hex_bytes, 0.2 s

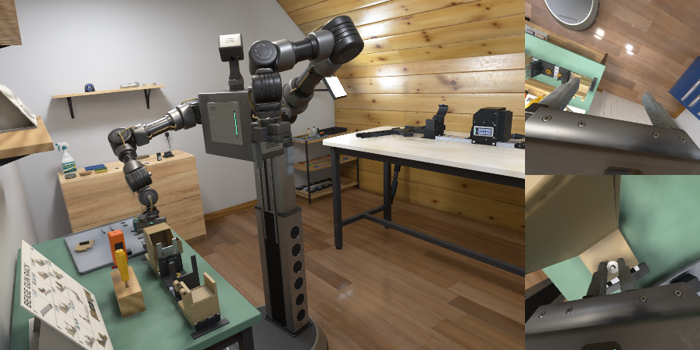R -485 629 1311, 5 97 -25, -98 0 -21, 20. L 7 245 953, 0 100 0, 67 0 -74, 110. Base. Camera 1527, -2 27 96, 100 9 0

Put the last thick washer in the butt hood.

7F57FE823800800800E05800800800800800800000800800800
